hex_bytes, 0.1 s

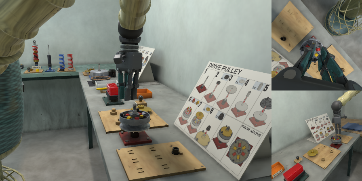R -29 215 836, -5 100 -6, -71 1 70, 20. Camera 1186, 0 23 97, 100 0 0

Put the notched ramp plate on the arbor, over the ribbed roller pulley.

72288F8178077EB7BF9AC
